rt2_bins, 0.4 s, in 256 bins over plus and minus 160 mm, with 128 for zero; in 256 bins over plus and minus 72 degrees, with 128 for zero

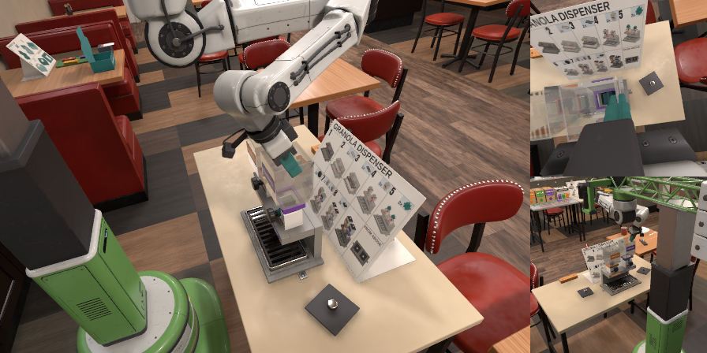R 504 -187 1120, 42 1 -91, 3 -100 1, 3. Base. Camera 313 -696 1549, 18 75 -63, 95 -30 -9

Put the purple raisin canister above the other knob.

0 128 128 126 128 128 128 255 128 128 128
